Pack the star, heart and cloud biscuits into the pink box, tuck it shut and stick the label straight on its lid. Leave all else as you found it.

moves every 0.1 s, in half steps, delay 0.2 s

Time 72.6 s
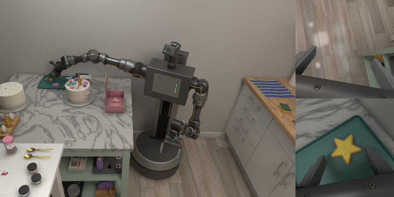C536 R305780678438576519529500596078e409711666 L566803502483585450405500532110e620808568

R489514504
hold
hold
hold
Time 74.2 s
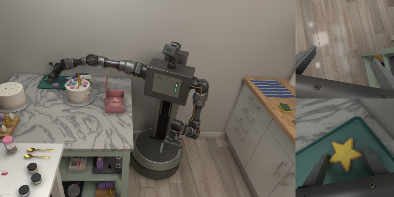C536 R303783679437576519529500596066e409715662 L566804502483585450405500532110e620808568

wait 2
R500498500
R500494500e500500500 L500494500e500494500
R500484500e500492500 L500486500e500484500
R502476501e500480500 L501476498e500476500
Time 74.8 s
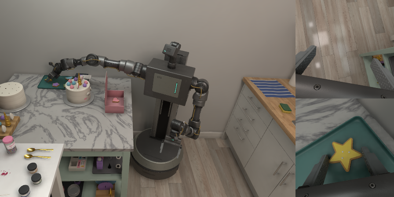C536 R303783679437576519529500596066e409715662 L566804502483585450405500532110e620807568

R502468501e500468500 L501470498e500468500
R502462501e500462500 L500464500e502462501
R501454498e500456500 L500456500e500456500
R501450498e500452500 L502450501e498454499
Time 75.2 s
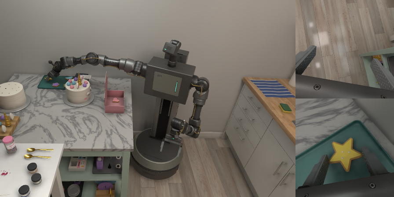C536 R303777679437576519529500596066e409710662 L566798502483585450405500532110e620801568

R500442500e502448501 L502442501e495452493
R502448501e500452500 L500448500e495454496
R500450500e500454500 L500452500e497454498
R500456500e500458500 L500458500e500456500
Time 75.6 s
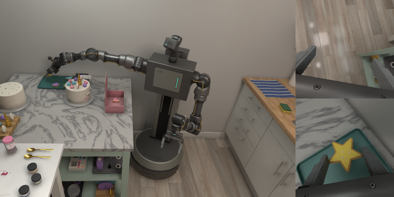C536 R303766679437576519529500596066e409700663 L566787502483585450405500532110e619791567

R500454500e500456500 L500456500e500456500
R502458501e500458500 L501458498e502456501
R503458500e500456500 L501458498e502456501
R501454498e500454500 L500454500e500454500
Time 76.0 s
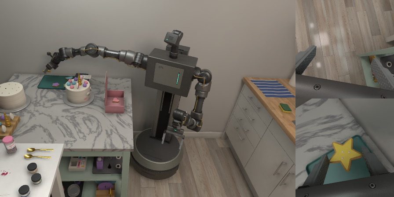C536 R303757679437576519529500596066e409691663 L566778502483585450405500532110e619782567

R500452500e500454500 L500454500e498456499
R500456500e500456500 L500456500e500458500
R500458500e500458500 L500458500e500458500
R500458500e500458500 L502458501e502458501
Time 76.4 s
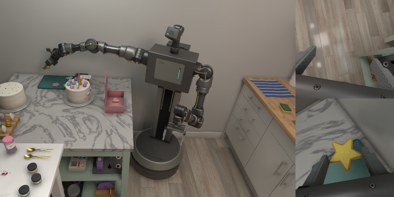C536 R303748679437576519529500596066e409681663 L566769502483585450405500532110e619773567

R500458500e500458500 L502458501e502458501
R501456498e500456500 L500456500e500458500
R501454498e500456500 L500456500e500456500
R500456500e500456500 L500458500e502456501
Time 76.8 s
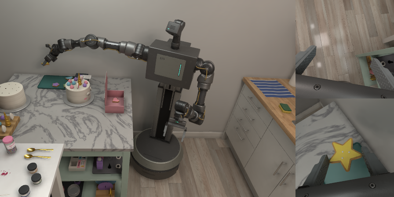C536 R303740679437576519529500596066e409673663 L566760502483585450405500532110e619764567

R502456501e500456500 L501456498e500456500
R502456501e500458500 L501458498e500458500
R500454500e500458500 L500456500e500458500
R502458501e500458500 L502458501e502458501
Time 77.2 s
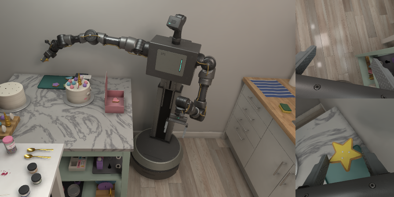C536 R303730679437576519529500596066e409663663 L566751502483585450405500532110e619755567

R501456498e500456500 L500456500e500456500
R500456500e500456500 L500458500e502456501
R500454500e500456500 L500454500e500456500
R500454500e500454500 L502454501e500456500
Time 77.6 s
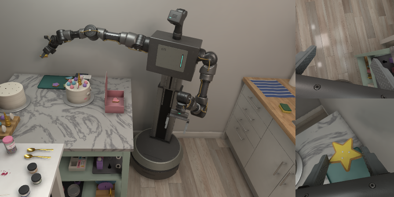C536 R303721679437576519529500596066e409655663 L566742502483585450405500532110e619746567

R501456498e500456500 L502456501e500458500
R500456500e500456500 L500458500e500458500
R502458501e500460500 L501460498e500458500
R502458501e500460500 L501460498e502458501
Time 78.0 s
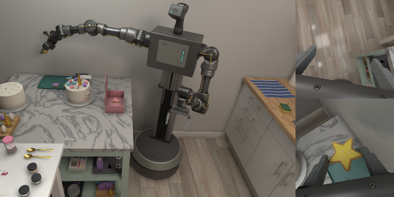C536 R303712679437576518529500596066e409645663 L566733502483585450405500532110e619737567

R500456500e500458500 L500456500e500456500
R500458500e500458500 L500458500e502456501
R501462498e500458497 L500462500e505456504
R503470500e500464497 L502472501e508462506
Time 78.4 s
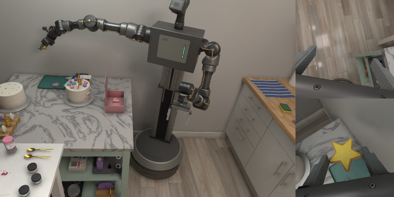C536 R303704679437576519529500596066e409637663 L566724502483585450405500532110e619728567

R502480501e498474499 L502480501e505474504
R502488501 L501488498e502488501
R500494500 L501496498
L500498500
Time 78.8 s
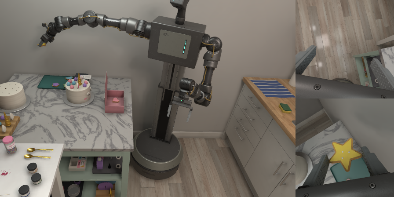C536 R303698680438576519529500596066e409631663 L566719502483585450405500532110e621723568

hold
hold
hold
R507512498502496497500
